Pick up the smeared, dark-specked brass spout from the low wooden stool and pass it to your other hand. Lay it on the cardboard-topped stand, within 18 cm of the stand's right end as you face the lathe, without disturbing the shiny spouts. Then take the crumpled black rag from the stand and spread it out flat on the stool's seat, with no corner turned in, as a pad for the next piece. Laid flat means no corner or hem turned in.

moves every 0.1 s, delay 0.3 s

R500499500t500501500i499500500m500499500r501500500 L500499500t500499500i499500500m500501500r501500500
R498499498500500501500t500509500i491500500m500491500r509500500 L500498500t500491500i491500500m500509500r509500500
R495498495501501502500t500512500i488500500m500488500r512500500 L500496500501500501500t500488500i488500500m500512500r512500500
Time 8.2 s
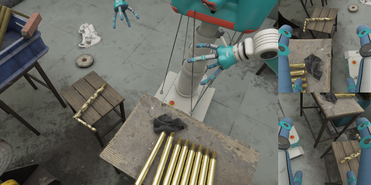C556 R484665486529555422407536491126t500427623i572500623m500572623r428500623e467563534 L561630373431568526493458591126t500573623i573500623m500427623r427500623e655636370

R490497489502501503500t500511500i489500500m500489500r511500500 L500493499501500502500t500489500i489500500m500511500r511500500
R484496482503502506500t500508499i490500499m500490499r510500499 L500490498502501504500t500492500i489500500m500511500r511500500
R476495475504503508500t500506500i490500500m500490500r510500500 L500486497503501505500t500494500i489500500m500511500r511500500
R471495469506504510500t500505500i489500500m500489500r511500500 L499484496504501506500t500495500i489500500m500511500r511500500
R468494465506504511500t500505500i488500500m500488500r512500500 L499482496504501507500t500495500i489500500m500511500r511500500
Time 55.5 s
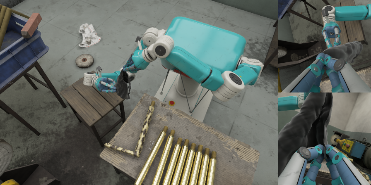C556 R472696392576466445457536417004t500491625i507500628m500508628r491500627e483750459 L489658394430571513530513594000t500503625i506500628m500492628r493500627e588646359

Rt500534470i447500446m500447446r553500447
hold
Rr553500446
hold
hold
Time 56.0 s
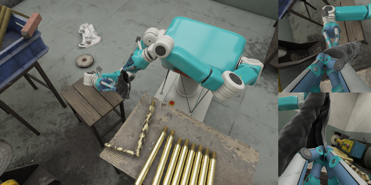C556 R472696392576466445457536417000t500493624i506500628m500505627r493500628e483750459 L489658394430571513530513594000t500503625i506500628m500492628r493500627e588646359

hold
hold
hold
hold
hold
Rt500532472
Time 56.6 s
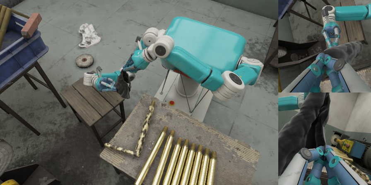C556 R472696392576466445457536417000t500494624i506500628m500505627r493500628e483750459 L489658394430571513530513594000t500503625i506500628m500492628r493500627e588646359

hold
hold
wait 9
R500498504501501501500 L501501502499501500500
R499498509503501502500e499500506 L501503503499503501500
R497498517506502503500 L501508506498504502500
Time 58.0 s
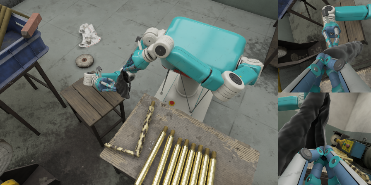C556 R472696392576466445457536417000t500494624i506500628m500506627r494500628e483750459 L489658394430571513530513594000t500503625i506500628m500492628r493500627e588646359

R496498524508504505500 L501512509497506502500
R494498532510505506500 L501517512496508503500
R493498537512506507500 L502520513496509504500
R493497541514507507500 L502522514495509504500
R493497541514507508500 L502522514495510504500
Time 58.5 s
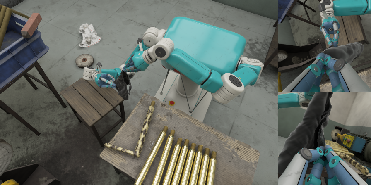C556 R471696398575474440452541422000t500494624i506500628m500506628r494500628e481749465 L489662397430570515536516592000t500503625i506500628m500492628r493500627e588648358

R493498541514506508500r552500447e490488538 L502523514495510504500
R493498540514506507500 L502524513495510504500
R493499537514506507500 L502525513495510505500
R494501533514506507500 L501527512496510505500
R495504527514506507500m500448446e497481537 L501529511496509505500e499517495
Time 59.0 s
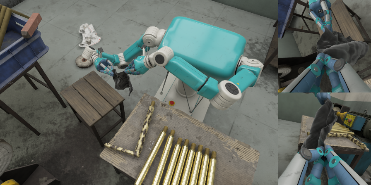C556 R467697420569502427437550441000t500494623i506500628m500506628r494500628e474745488 L490675404428566522550527582000t500503625i506500628m500492628r493500627e588655354

R496506522514506507500e498477539 L501530510496509505500e500517496
R496507518515506507500e498478533 L501530509496510505500
R496509514515506506500e499478529 L500531507496509505500
R497512512514505505500e502479529 L500530506496508505500
R498515511512505505500e505485523 L500527506497507504500
